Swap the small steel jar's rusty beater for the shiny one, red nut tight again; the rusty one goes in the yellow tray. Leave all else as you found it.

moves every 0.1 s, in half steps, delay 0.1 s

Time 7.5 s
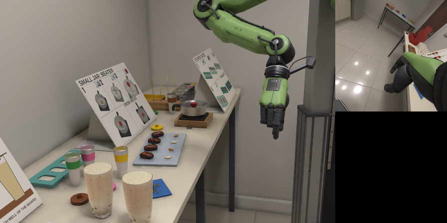C516 R573584474506600503455506411024t515520625i515574625m506544574r490540566e536508548

B500500585
B500500584
B500500581
B500500579
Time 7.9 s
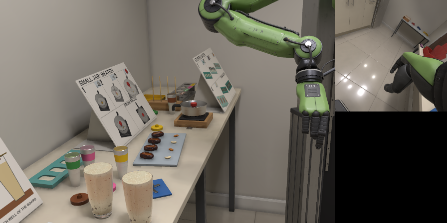C516 R592584456505600505479506402024t515520625i515574625m506544574r490540566e538508518

B500500575
B500500571
B500500566
B500500560
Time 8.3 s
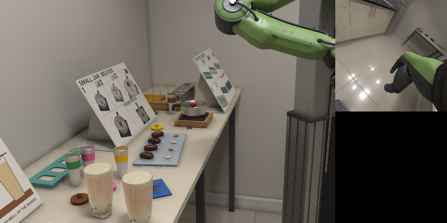C516 R612584444503600506501506400024t515520625i515574625m506544574r490540566e545508493

B500500554
B500500547
B500500541
B500500533
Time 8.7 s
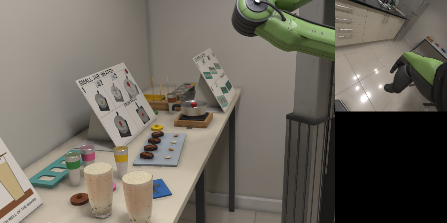C516 R628584439502600506517506402024t515520625i515574625m506544574r490540566e554508476

B500500525
B500500517
R497500501 B500500509
B499500501
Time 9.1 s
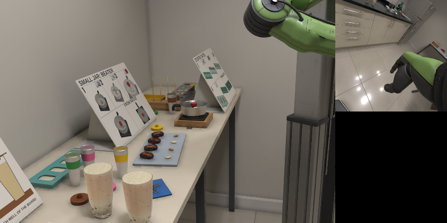C516 R636584437502600506525506403024t515520625i515574625m506544574r490540566e560507467

B494500492
B487500483
B480500474
B474501465
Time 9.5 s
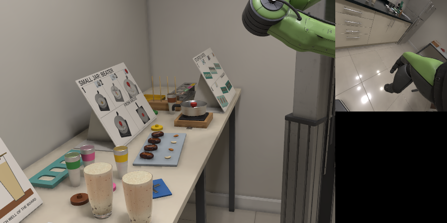C516 R631584440502600507522506403024t515520625i515574625m506544574r490540566e554507475

B468501457
B462502450
B457502444
R499498502 B452503437
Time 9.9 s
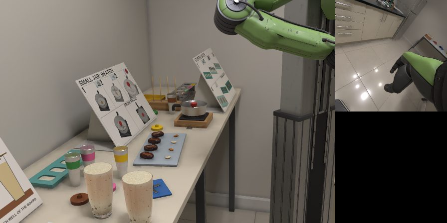C516 R609584455503600506509506401024t515520625i515574625m506544574r490540566e536507502

B447503432
R499498504 B443504427
B441504423
R501498504500502500500 B439505420
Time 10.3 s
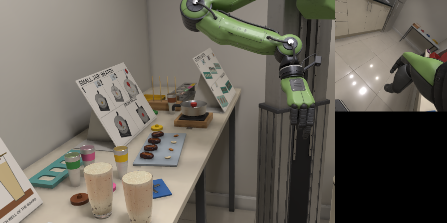C516 R583584480504600506492506401024t515520625i515574625m506544574r490540566e521506534

B437505419
B435505418
B435505418
B435505417
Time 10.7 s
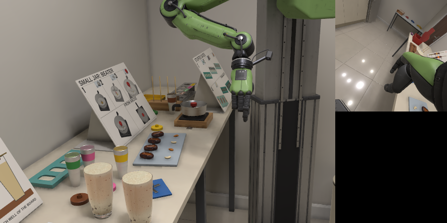C516 R555584521505600505467506406024t515520625i515574625m506544574r490540566e508506588

B437505418
B439505421
B442505425
R503500497 B445504430
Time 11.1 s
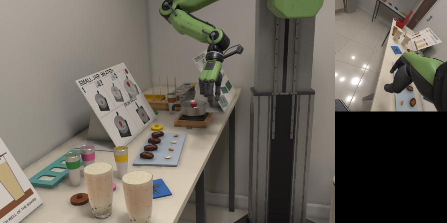C516 R538584568506600503445506417024t515520625i515574625m506544574r490540566e509506644

B449504435
B453503440
B458503447
B463502454
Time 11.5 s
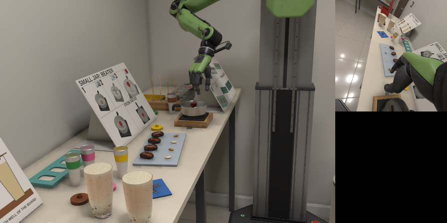C516 R534584612507600501428506431024t515520625i515574625m506544574r490540566e524507697

B469502462
B476502470
R499500496500498500500 B483501478
B489501487
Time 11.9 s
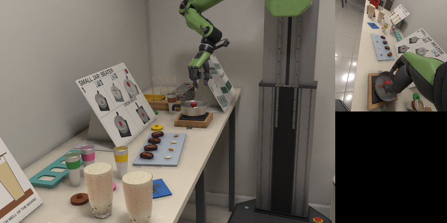C516 R535583633507600501421506439024t515520625i515574625m506544574r490540566e532507715

B495501494
hold
R501500498
hold
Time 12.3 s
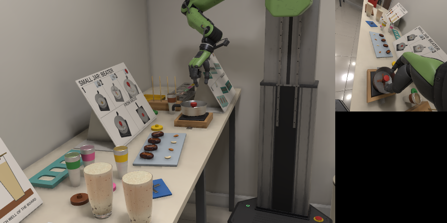C516 R536583637507600501421506439024t515520625i515574625m506544574r490540566e533506719

R502500501
hold
hold
hold
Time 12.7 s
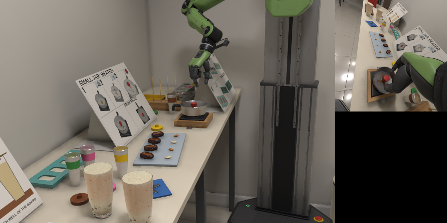C516 R536584637507600501420506440024t515520625i515574625m506544574r490540566e534507720

hold
R487512495501494503500 B500500500
R473524493500490506500
R462532489499486508500
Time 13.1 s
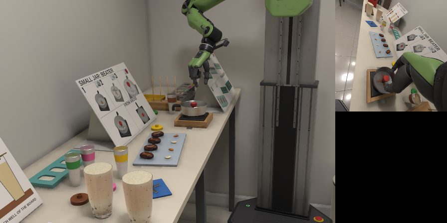C516 R535584637506600501421505438024t515520625i515574625m506544574r490540566e534507720

R460536488499486508500
R472536490500490506500
R487532494499494504500
R495518496
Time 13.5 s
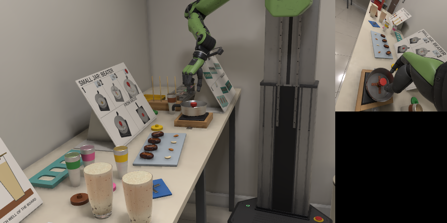C516 R527592635501600501427501432024t515520625i515574625m506544574r490540566e539513720

hold
hold
hold
hold
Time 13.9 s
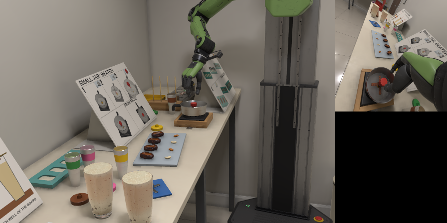C516 R526594635500600500428500431024t515520625i515574625m506544574r490540566e542516721

R502516501498502499500
R504534501
R504540499
R503538499
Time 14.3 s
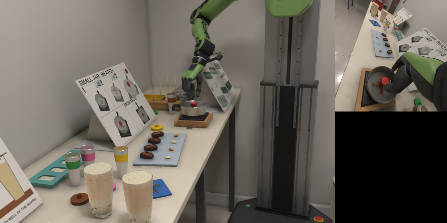C516 R526598635500600500427500431024t515520625i515574625m506544574r490540566e546520721

R501530498
R500522500
hold
R500502500
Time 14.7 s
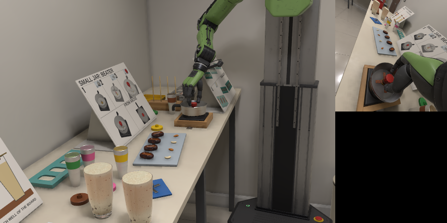C516 R527605635500600500427500431024t515520625i515574625m506544574r490540566e553528720

hold
R500500500
Rt500505500i500496500
Rt500506500i500495500
Rt500506500i500495500
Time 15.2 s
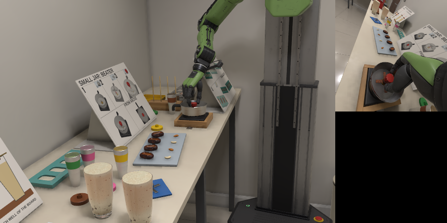C516 R527605635500600500427500431020t515522625i515572625m506544574r490540566e553528720

Rt500505500i500495500
Rt500505500i500495500
Rt500505500i500495500
Rt500503499i500496499
Rt501508497i501491497m500500498r500500498
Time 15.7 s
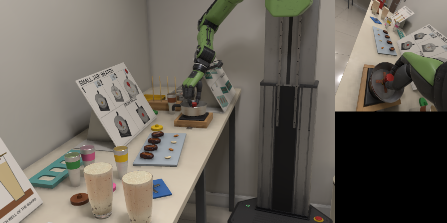C516 R527605635500600500427500431012t515528624i515567625m506544574r490540566e553528720

Rt502514496i502486496m500500497r500500497
Rt501514496i502486496m500500497r500500497
Rt501514496m500500497r500500497
Rm500500497r500500497
Rm500500497r500500497
Rm500500497r500500497
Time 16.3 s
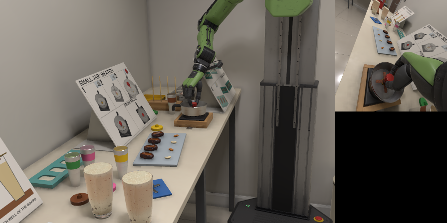C516 R527605635500600500427500431011t515529624i516566625m506544570r490540561e553528720

hold
Rm500500497r500501497
hold
Rm500500497
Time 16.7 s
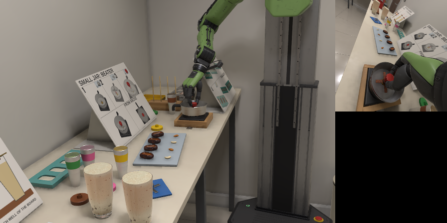C516 R527605635500600500427500431011t515529624i516566625m506544566r490541558e553528720

Rm500501498r500501499
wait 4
Rt501508498i501493498m500500501r500500501
Rt500496500i500504500m500500502r500499502
Rt500495500i500505500m500500503r500499503
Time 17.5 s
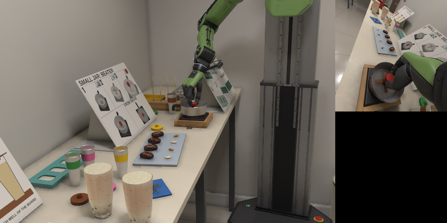C516 R527605635500600500427500431012t515528624i516567625m506545564r490542557e553528720

Rt501496500m500500503
Ri499502500r500500502
Rt502500500m500500502
Rt501501500i499498500r500500502
Rt501507499i501493499
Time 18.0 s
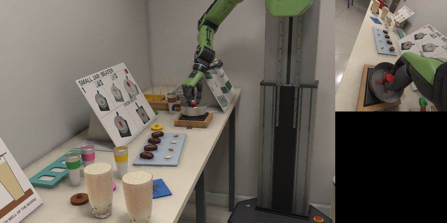C516 R527605635500600500427500431019t516524624i515571625m506545568r490541560e553528720

Rt501514497i502485497m500500501
Rt500518496i502482496
Rt496516496i502483496m500500501
Ri503483496m500500501r500500501
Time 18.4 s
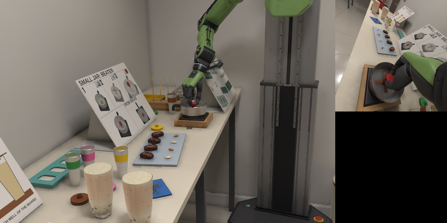C516 R527605635500600500427500431011t517529624i515566625m506545568r490541561e553528720

Rt496516495i504483495
Rt497518495i505483494m500500501
Rt497519495i504482494
Rt498520496i503482495
